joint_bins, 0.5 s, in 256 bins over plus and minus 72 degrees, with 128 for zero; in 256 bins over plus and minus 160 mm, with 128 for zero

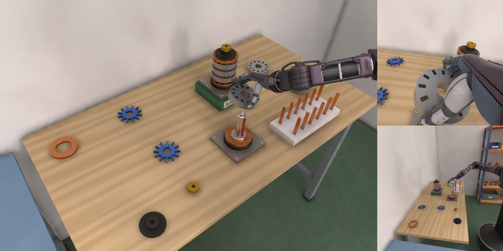R joints 102 56 -113 96 45 -44 112, 637 -252 242, 40 38 -84, 80 -58 12, 81, tips 11 -9 102, 23 103 97, 2 96 103, -12 95 100, -26 104 71. Torso joints 712. Base. Camera 303 453 891, 43 -55 -72, -79 -61 0

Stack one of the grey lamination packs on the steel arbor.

125 119 124 119 135 119 119 254 128 128 128 128 128 128 128 128 128 128 128 128 128 128 128 128 128 128 128
